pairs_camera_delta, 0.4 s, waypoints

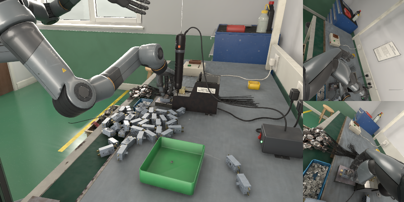R 60 -40 1040, 5 90 43, 59 -37 71, 14, tips 17 32 124, 25 62 125, 6 63 125, -13 41 67. L -53 -426 1001, 77 40 -50, -52 -6 -85, 96, tips 17 13 122, 29 -106 123, 6 -107 125, -18 -107 121. Camera 431, 0 -92 -39

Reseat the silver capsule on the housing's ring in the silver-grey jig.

R: position x=+0 y=-7 z=-4 grip=-1 thumb thumb_x=+0 thumb_y=+0 thumb_z=+0 index index_x=+0 index_y=-1 index_z=+0 middle middle_x=+0 middle_y=+0 middle_z=+0 ring ring_x=+0 ring_y=+0 ring_z=+0 | L: position x=+0 y=+0 z=+0
